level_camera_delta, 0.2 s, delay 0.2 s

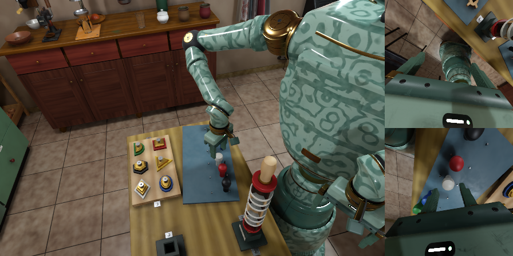R 61 711 584, 0 100 0, -70 0 -72, 50. L 325 590 242, -3 100 -2, -63 0 78, 110. Base. Camera 810, -4 70 71, 100 6 0

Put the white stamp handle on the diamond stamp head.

R503506501500500500500 L500500500
